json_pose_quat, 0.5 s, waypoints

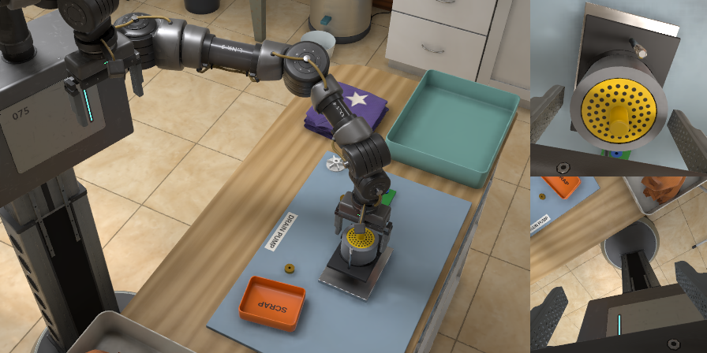R 315 38 1473, 0 0 -100, 0 -100 0, 110. L 592 472 969, 0 0 -100, -95 -31 0, 106. Base. Camera 1213 -419 2281, -51 47 -72, 69 73 -1
{"right": {"position": [0.315, 0.038, 1.473], "rotation": [0.000, 1.000, 0.000, -0.001], "gripper": 0.110}, "left": {"position": [0.592, 0.472, 0.969], "rotation": [0.000, -0.811, 0.586, 0.002], "gripper": 0.106}, "base": [0.000, 0.000, 0.000]}

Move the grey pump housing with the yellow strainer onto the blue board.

{"left": {"position": [0.592, 0.472, 0.947], "rotation": [0.000, -0.810, 0.586, -0.002], "gripper": 0.084}, "base": [0.001, 0.000, -0.001]}
